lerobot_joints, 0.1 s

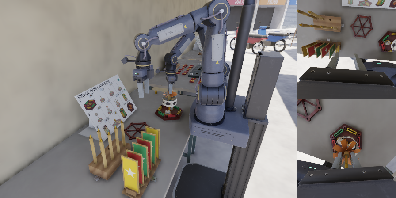R joints -14 31 20 118 -36 50 30, 349 -56 999, 0 0 -100, 49 -87 0, 28. L joints -76 24 -109 106 6 71 -34, 342 348 1148, 0 0 -100, -1 -100 0, 46. Torso joints 585. Base. Camera 8 988 1460, 40 -81 -43, -90 -43 -2
{"right_j1.pos": -13.9, "right_j2.pos": 30.6, "right_j3.pos": 19.7, "right_j4.pos": 118.3, "right_j5.pos": -36.0, "right_j6.pos": 50.1, "right_j7.pos": 30.2, "right_grip.pos": 25, "left_j1.pos": -75.8, "left_j2.pos": 23.7, "left_j3.pos": -108.8, "left_j4.pos": 105.5, "left_j5.pos": 5.9, "left_j6.pos": 71.1, "left_j7.pos": -34.1, "left_grip.pos": 42, "t1.pos": 584.8, "forward.pos": 0.0, "left.pos": 0.0, "turn_left.pos": 0.0}

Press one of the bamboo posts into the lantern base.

{"right_j1.pos": -13.8, "right_j2.pos": 28.2, "right_j3.pos": 20.9, "right_j4.pos": 117.3, "right_j5.pos": -33.8, "right_j6.pos": 53.2, "right_j7.pos": 28.5, "right_grip.pos": 25, "left_j1.pos": -70.0, "left_j2.pos": 22.2, "left_j3.pos": -103.0, "left_j4.pos": 104.7, "left_j5.pos": 5.0, "left_j6.pos": 69.3, "left_j7.pos": -33.6, "left_grip.pos": 29, "t1.pos": 584.8, "forward.pos": 0.1, "left.pos": -0.1, "turn_left.pos": 0.0}
